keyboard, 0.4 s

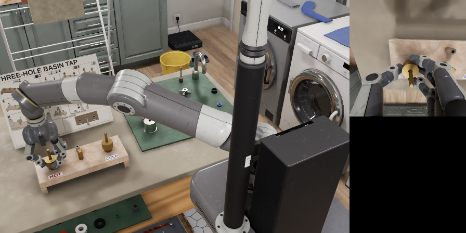R -467 955 993, 1 100 0, 92 0 40, 34, tips 0 -23 175, 30 12 175, 0 34 179, -30 13 175. Base. Camera 1054, -1 61 79, 100 2 0

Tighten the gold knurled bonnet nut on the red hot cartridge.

> a1 w3 e44 x15 thumb 0 -1 1 index 0 1 1 middle 0 1 0
